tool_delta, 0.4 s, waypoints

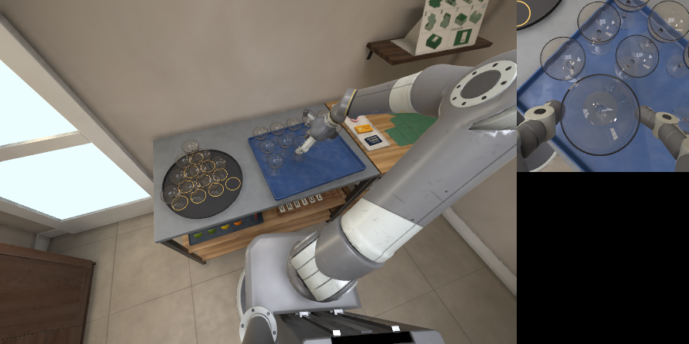R 207 639 581, -36 91 22, 49 -1 87, 82, tips 0 -57 176, 30 105 172, 0 49 178, -30 101 174. Camera 858, 0 84 55, 100 0 0

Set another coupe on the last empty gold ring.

R557442476504500495485t500505500i500500500m500493500r500500500
